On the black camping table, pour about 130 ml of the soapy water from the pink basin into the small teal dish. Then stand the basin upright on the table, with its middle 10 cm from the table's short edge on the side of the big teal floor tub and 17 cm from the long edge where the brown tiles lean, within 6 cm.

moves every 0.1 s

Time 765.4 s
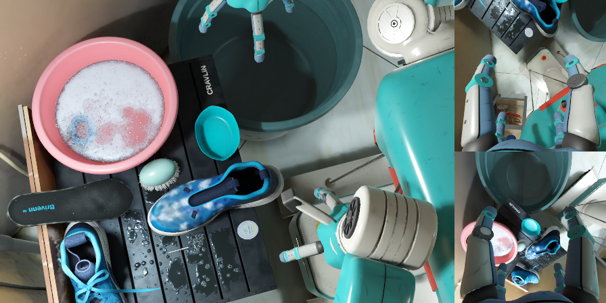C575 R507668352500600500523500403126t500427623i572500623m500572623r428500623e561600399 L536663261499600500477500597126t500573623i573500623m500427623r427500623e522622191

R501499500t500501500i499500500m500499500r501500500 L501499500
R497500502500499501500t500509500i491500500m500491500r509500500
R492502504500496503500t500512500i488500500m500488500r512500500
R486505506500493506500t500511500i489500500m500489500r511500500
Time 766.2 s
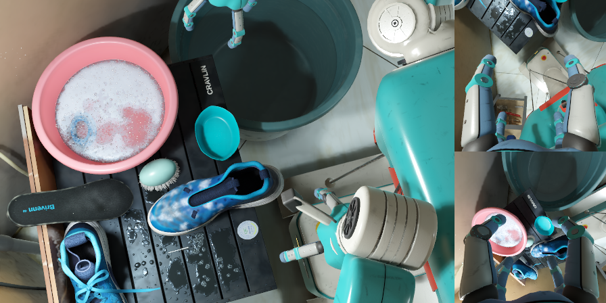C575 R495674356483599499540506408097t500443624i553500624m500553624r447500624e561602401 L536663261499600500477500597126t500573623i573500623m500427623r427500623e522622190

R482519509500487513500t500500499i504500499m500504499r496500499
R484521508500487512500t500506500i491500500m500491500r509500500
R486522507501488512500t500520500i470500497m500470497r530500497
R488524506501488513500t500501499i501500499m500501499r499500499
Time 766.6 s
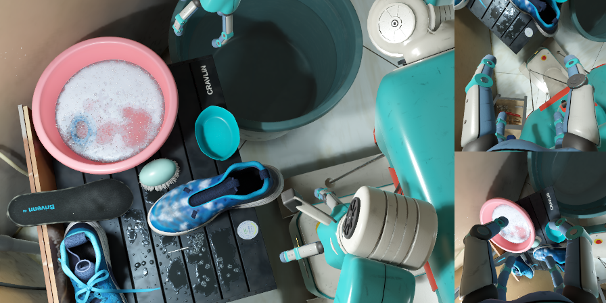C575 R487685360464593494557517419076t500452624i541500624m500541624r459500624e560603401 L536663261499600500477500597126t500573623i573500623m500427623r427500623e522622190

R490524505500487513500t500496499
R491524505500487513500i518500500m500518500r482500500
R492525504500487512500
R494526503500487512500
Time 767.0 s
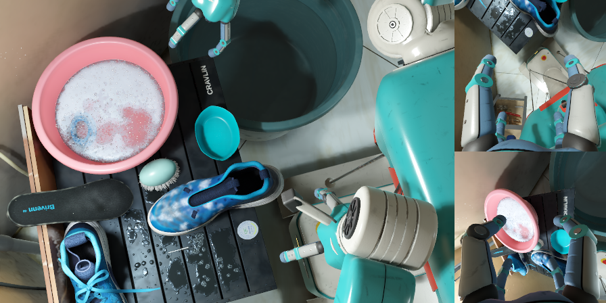C575 R482697362449585486567529432099t500443623i556500623m500556623r444500623e558605402 L536663261499600500477500597126t500573623i573500623m500427623r427500623e522622190

R494526503500487513500
R495525501500488513500
R495524500501488512500
R496523500501488511500
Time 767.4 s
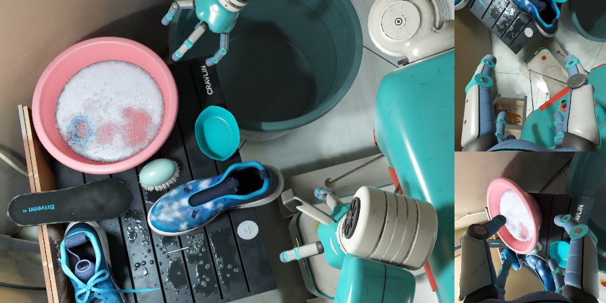C575 R480708362438575476572542445100t500443623i557500623m500557623r443500623e554615408 L536663261499600500477500597126t500573623i573500623m500427623r427500623e522622190

R496520500501489510500
R497517499500491509500
R498513500500493507500
R499509500501495505500
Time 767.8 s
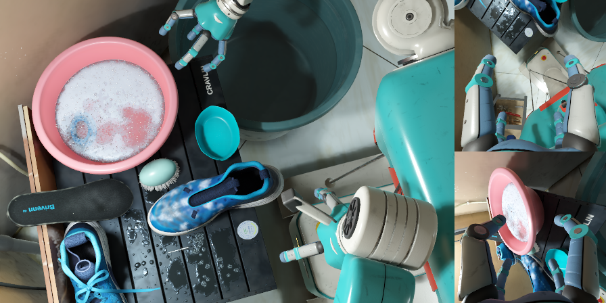C575 R478715361433567468573551455100t500443623i557500623m500557623r443500623e551623410 L536663261499600500477500597126t500573623i573500623m500427623r427500623e522622190

R500505499501496504500
R500502500500498502500
hold
hold
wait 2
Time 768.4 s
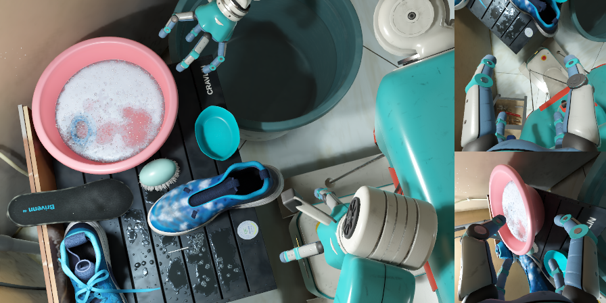C575 R478716361433566467573553457100t500443623i557500623m500557623r443500623e549624410 L536663261499600500477500597126t500573623i573500623m500427623r427500623e522622190

hold
R501497500
hold
hold
hold
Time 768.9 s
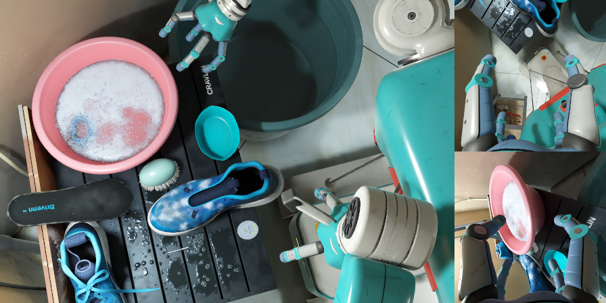C575 R478716361432566467573553457100t500443623i557500623m500557623r443500623e550624410 L536663261499600500477500597126t500573623i573500623m500427623r427500623e522622190

R494502497t500511500i492500500m500492500r508500500
R488507494t500515500i489500500m500489500r511500500
R483515492t500513500i489500500m500489500r511500500
R481520491t500506500i488500500m500488500r512500500
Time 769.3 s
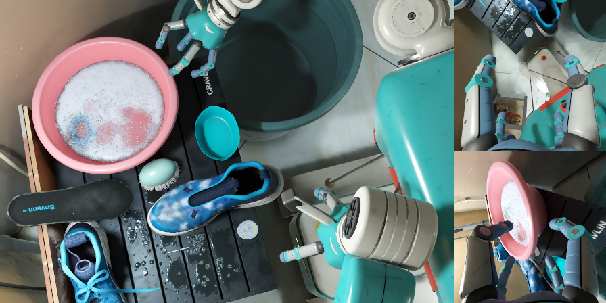C575 R472721358433566466573553457077t500457623i547500623m500547623r453500623e543627410 L536663261499600500477500597126t500573623i573500623m500427623r427500623e522622190

R479522490i488500500m500488500r512500500
R479521489t500501500i488500500m500488500r512500500
R481520490t500506500i490500500m500490500r510500500
R485519493501500500500t500511500i495500500m500495500r505500500
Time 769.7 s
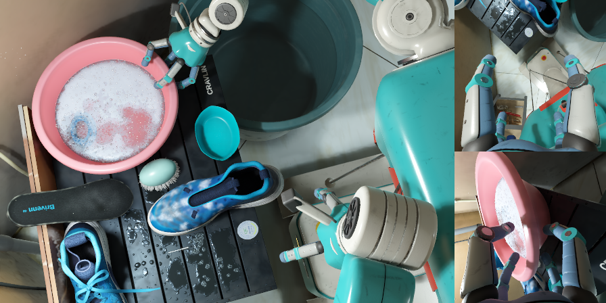C575 R463731354433566466573553457061t500460623i534500623m500534623r466500623e529635406 L536663261499600500477500597126t500573623i573500623m500427623r427500623e522622190

R490515496t500504500i494500499m500494499r506500499
R493511497t500515496i477500492m500477492r523500492
R496507498t500503499i496500499m500496499r504500499
R499505499t500514496i484500494m500484494r516500494
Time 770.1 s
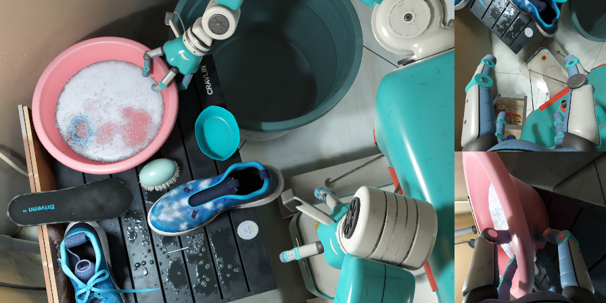C575 R461736353433566467573553457038t500471621i522500620m500523620r478500620e523640403 L536663261499600500477500597126t500573623i573500623m500427623r427500623e522622190

Rt500497502i511500503m500511503r489500503
hold
Rm500514504
Rm500506502
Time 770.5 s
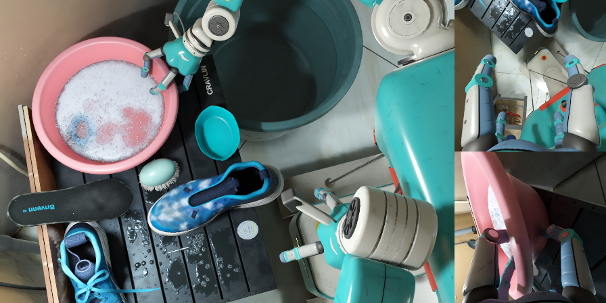C575 R461737353433566467573553457050t500469623i530500623m500532623r470500623e523640403 L536663261499600500477500597126t500573623i573500623m500427623r427500623e522622190

Rt500504500i497500501m500496500r503500501
R500499500t500505500m500494500
Rt500505500
Rt500505500i495500500m500495500r505500500
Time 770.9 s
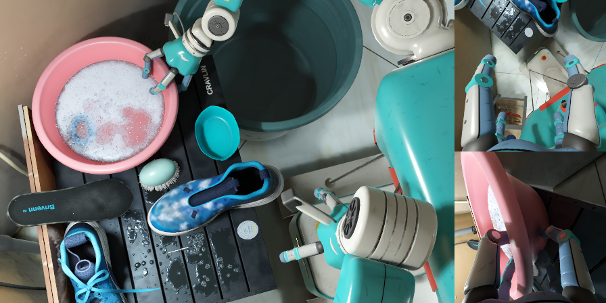C575 R460737353433566467573553457041t500474623i527500623m500527623r473500623e523640403 L536663261499600500477500597126t500573623i573500623m500427623r427500623e522622190

Rt500505500i494500500m500495500r506500500
Rt500505500m500494500
Rt500505500i494500500m500494500r506500500
Rt500505500i494500500m500499500r506500500
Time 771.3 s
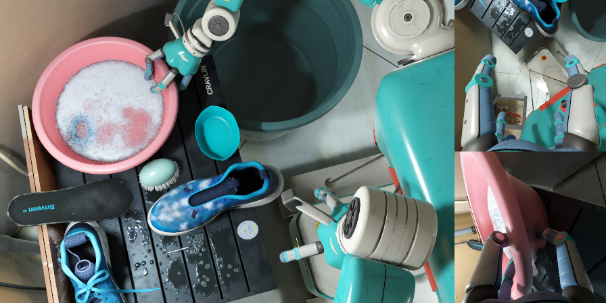C575 R461737353433566467573553457030t500480623i521500623m500523624r479500623e523640403 L536663261499600500477500597126t500573623i573500623m500427623r427500623e522622190

Rt500505500i494500500r506500500
Rt500505500i494500500r506500500
R500498500t500505500i499500499r506500499
Rt500505500r506500500
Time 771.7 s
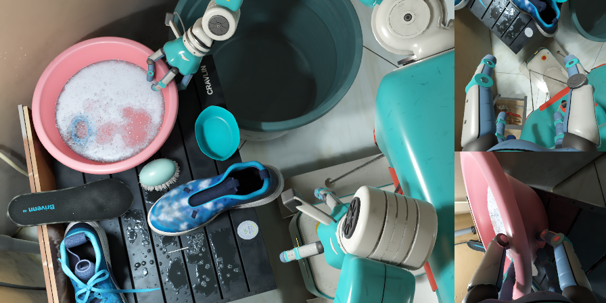C575 R461737353433566467573553457025t500485623i520500624m500523623r485500623e523640403 L536663261499600500477500597126t500573623i573500623m500427623r427500623e522622190

Rt500505500r506500500
Rt500506500r505500500
Rt500506500r506500500
Rt500506500r506500500
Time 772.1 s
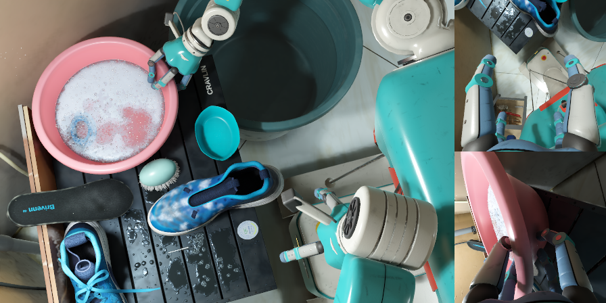C575 R460737353433566467573553457021t500489624i521500624m500524624r491500624e523640403 L536663261499600500477500597126t500573623i573500623m500427623r427500623e522622190

Rt500502499r506500500
Rt500504498m500497499r504500499
Rt500510494i487500495m500487495r512500493
Rt500511494i486500494m500486494r512500491
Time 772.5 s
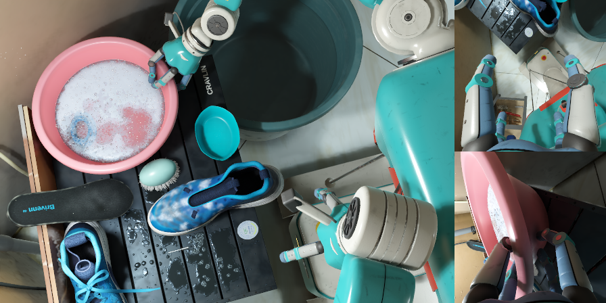C575 R460737353433566467573553458018t500492623i520500623m500523623r495500623e523640403 L536663261499600500477500597126t500573623i573500623m500427623r427500623e522622190

Rt500511495i485500494m500485494r513500492
Rt500511495i484500493m500484494r512500493
Rt500512494i483500492m500484493r513500492
Ri482500491m500483492r514500491
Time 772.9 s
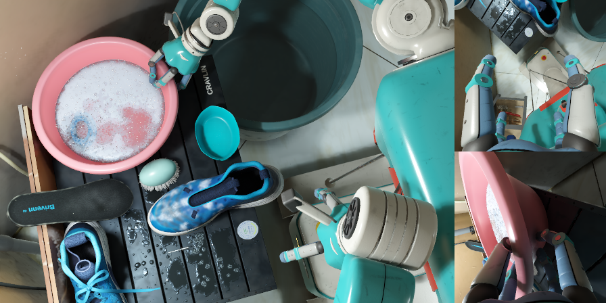C575 R461737353434567467574552458016t500492623i519500623m500522623r496500622e523640403 L536663261499600500477500597126t500573623i573500623m500427623r427500623e522622190

Rt500513493i481500491m500482492r515500490
Rt500514492i480500490m500481491r516500489
Rt500515491i479500489m500480490r517500488
Rt500516491i478500488m500479490r518500488
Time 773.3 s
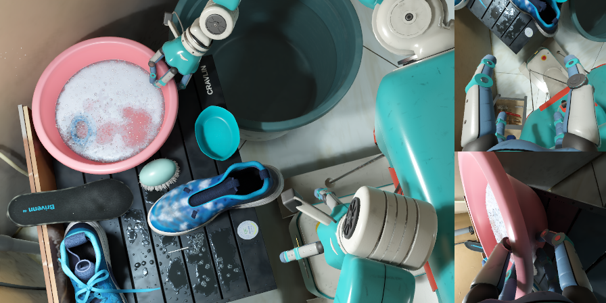C575 R461737353434568467575552458015t500493623i519500623m500521622r497500621e523639403 L536663261499600500477500597126t500573623i573500623m500427623r427500623e522622190

Rt500516490i477500487m500478489r519500487
Rt500517490i476500487m500477488r520500486
Rt500518489i475500486m500476487r520500485
Rt500518488i474500484m500475486r521500483
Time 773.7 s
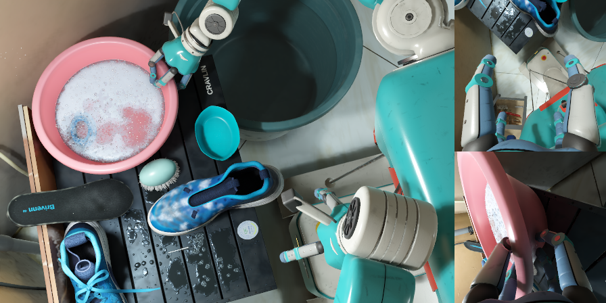C575 R461737353435568467575552459015t500493623i518500623m500520622r497500621e522639403 L536663261499600500477500597126t500573623i573500623m500427623r427500623e522622190

Rt500519487i473500483m500474485r522500482
Rt500520486i472500482m500473484r523500481
hold
Rt500521485i471500480m500471482r525500479
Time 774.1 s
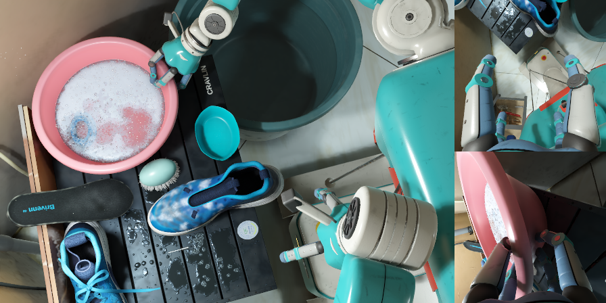C575 R461737353435569467575552459014t500493622i518500623m500520622r498500621e522639403 L536663261499600500477500597126t500573623i573500623m500427623r427500623e522622190

Rt500522485i470500479r526500478
Rt500522484i469500478m500470480r526500477
Rt500523484i468500478m500469480r527500476
Rt500524483i467500477m500468479r528500475
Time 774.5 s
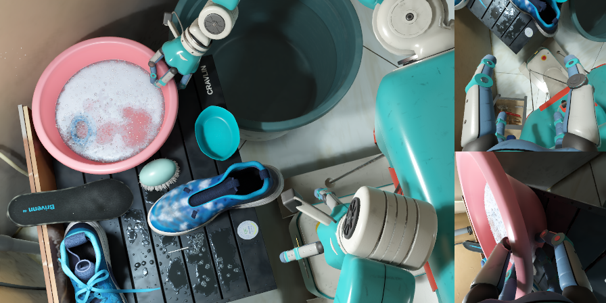C575 R461737353435569467575551459013t500493622i517500622m500519622r498500621e522639403 L536663261499600500477500597126t500573623i573500623m500427623r427500623e522622190

Rt500524482i467500476m500467478r529500474
Rt500525481i466500474m500467476r530500472
R500497499t500526480i465500473m500466475r530500471
R500496499i465500472m500465474r531500469
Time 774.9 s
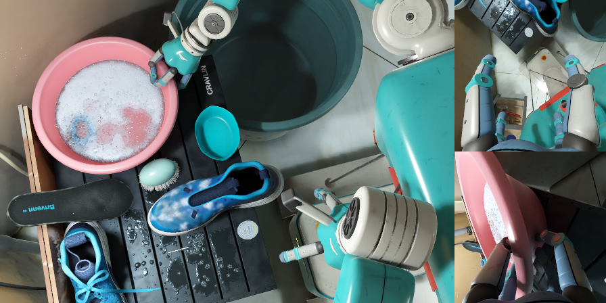C575 R461737353436569468576551459012t500493622i517500622m500519622r498500621e522639403 L536663261500600500477500597126t500573623i573500623m500427623r427500623e522622190

R501495500t500527479i464500471m500465473r532500468
R503492500t500527478i463500470m500464472r532500467
R505489501498501506500t500528477i463500469m500464471r533500466
R506486502498501507500t500528476i462500467m500464470r534500464
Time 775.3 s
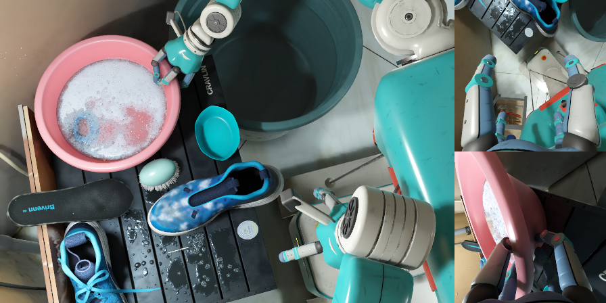C575 R462737353436570468576551459011t500494622i517500622m500518622r498500621e523638403 L536663261500600500477500597126t500573623i573500623m500427623r427500623e522622190

R508482502498501508500t500529475i461500466m500463469r534500463
R510479503499500510500i461500465m500462468r535500462
R513478503500500512500t500530474i460500464m500462467r535500460
R516479504501500513500t500530473i459500463m500461466r536500459
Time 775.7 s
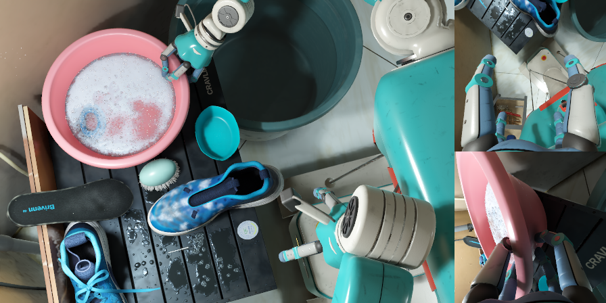C575 R468732355434569471574556463011t500494622i517500622m500518621r497500621e528635405 L536663261500600500477500597126t500573623i573500623m500427623r427500623e522622191

R522477506501501514500t500531472i459500462m500461465r536500458
R523481508500502514500
R520484507500502515500
R519489506499502515500
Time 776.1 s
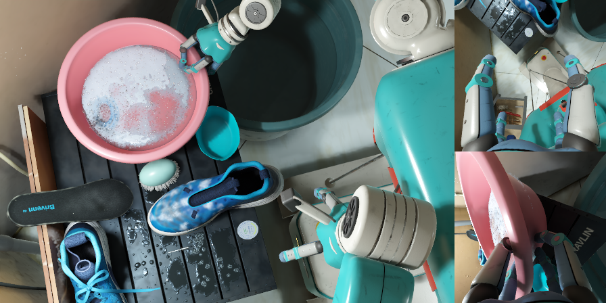C575 R478729359428565476569564467011t500494622i517500622m500518621r498500621e535633408 L536663261500600500477500597126t500573623i573500623m500427623r427500623e522622191

R516490506499501514500
R513489504499500514500
R509490503499500513500
R505491502498501512500
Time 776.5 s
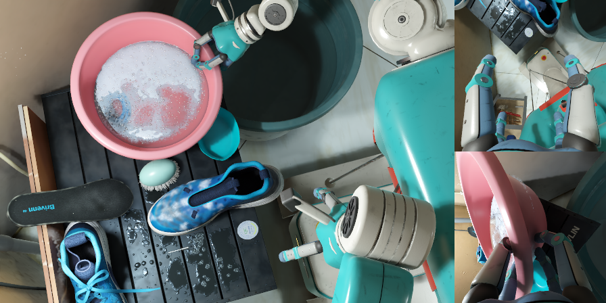C575 R484728360424561478565570470011t500494622i517500622m500518621r498500621e537633409 L536663261500600500477500597126t500573623i573500623m500427623r427500623e522622191

R502491500
R501491500
R501491500495500509500
hold
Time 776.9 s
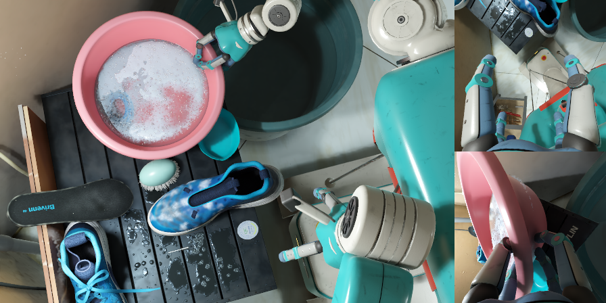C575 R485728360423560479564571471011t500494622i517500622m500518621r498500621e537633409 L536663261500600500477500597126t500573623i573500623m500427623r427500623e522622191

R499491500494500511500
hold
R499491500494501512500
hold
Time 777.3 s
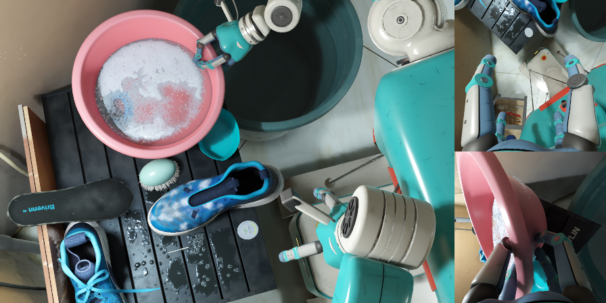C575 R484728360421557478561573469011t500494622i517500622m500518621r498500621e536634409 L536663261500600500477500597126t500573623i573500623m500427623r427500623e522622190

hold
R499492500495500508500
hold
hold
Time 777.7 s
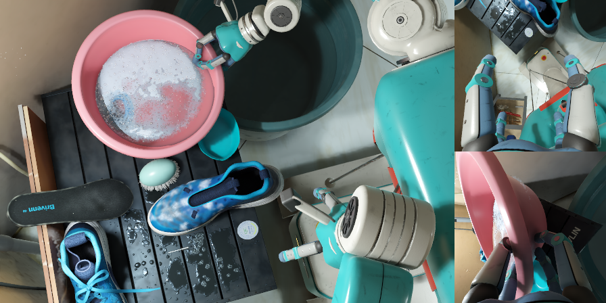C575 R484728360421557477562572469011t500494622i517500622m500518621r498500621e536634409 L536663261500600500477500597126t500573623i573500623m500427623r427500623e522622190

R500491499494501510500
R500491499
hold
hold
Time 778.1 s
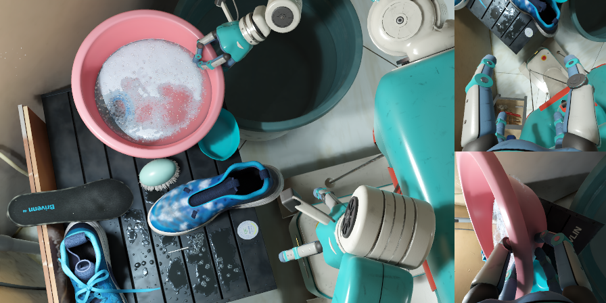C575 R484728360421556477561573468011t500494622i517500622m500518621r498500621e536634409 L536663261500600500477500597126t500573623i573500623m500427623r427500623e522622190

R500493500496500509500
R500494500
R501496499496501509500
R501496499497501510500
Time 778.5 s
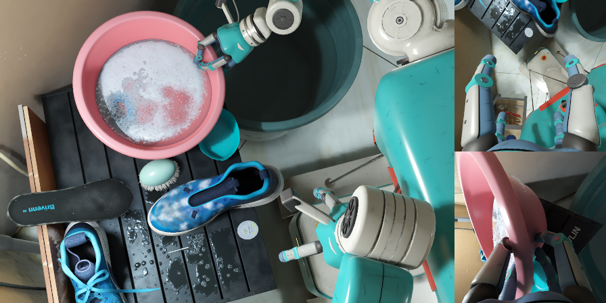C575 R485729360420556478560574469011t500494622i517500622m500518621r498500621e535635409 L536663261500600500477500597126t500573623i573500623m500427623r427500623e522622190

R501496499
R501497500496500511500
R501496500495501512500
R501496500
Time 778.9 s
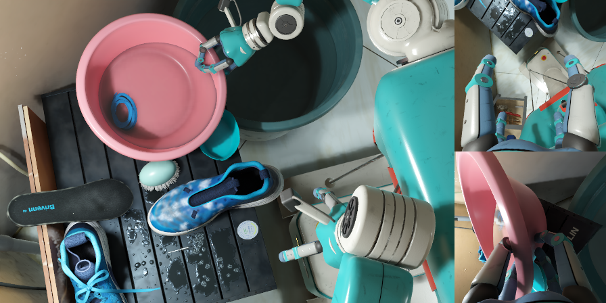C575 R486732360418553478558576470011t500494622i517500622m500518621r498500621e532639408 L536663261500600500477500597126t500573623i573500623m500427623r427500623e522622190

R500494499495500510500
R500493499495500510500e497499498
Re498497499
Re499497499
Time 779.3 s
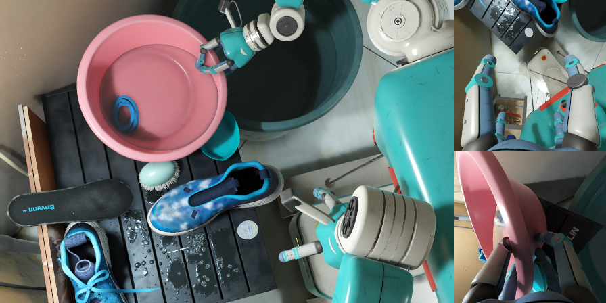C575 R486732359418553478557577470012t500494622i516500622m500518621r498500621e532640408 L536663261500600500477500597126t500573623i573500623m500427623r427500623e522622190

Re499497499
R500492500e499497499
Re499497499
Re499497499
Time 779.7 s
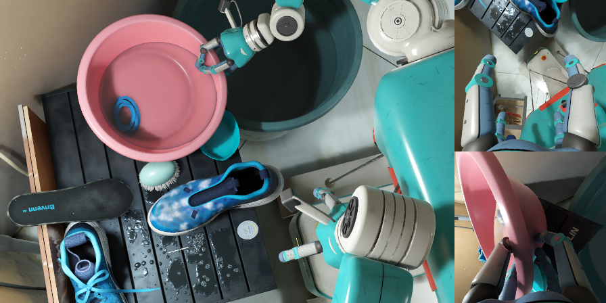C575 R486732360418553478557577470012t500494622i516500622m500518621r498500621e532640408 L536663261500600500477500597126t500573623i573500623m500427623r427500623e522622190

Re499497499
Re498497499
Re499497499
Re499497499
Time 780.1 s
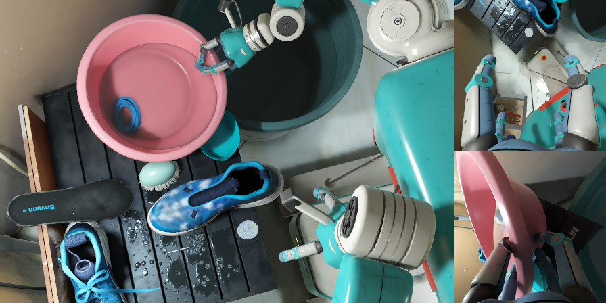C575 R486732360418553478557577470012t500494622i516500622m500518621r498500621e532640408 L536663261500600500477500597126t500573623i573500623m500427623r427500623e522622190

Re499497499
Re499497499
Re499497499
Re498497499
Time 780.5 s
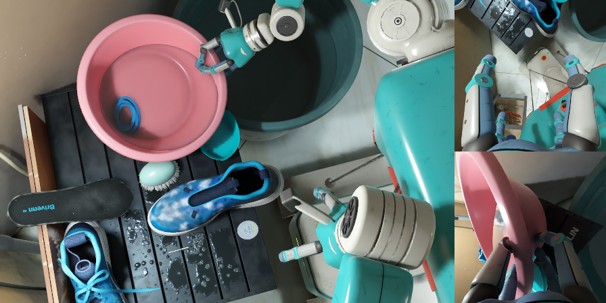C575 R486732360418553478557577470012t500494622i516500622m500518621r498500621e532640408 L536663261500600500477500597126t500573623i573500623m500427623r427500623e522622190

Re498498499
R500493500
R500493501495501510500
Re497499498
